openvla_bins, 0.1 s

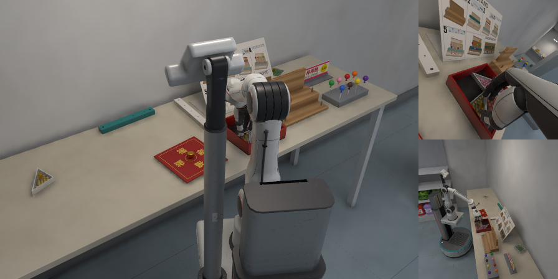R 150 -44 1716, 2 79 61, 50 -53 68, 37, tips 21 38 176, 34 96 178, 9 96 178, -14 58 86, -31 57 77. Base. Camera 1045, 1 -81 -58

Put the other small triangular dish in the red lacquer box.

117 123 120 128 123 125 85 128 128 128 128 127 128 128 128 128 128 128 129 128 128 128 128 128 128
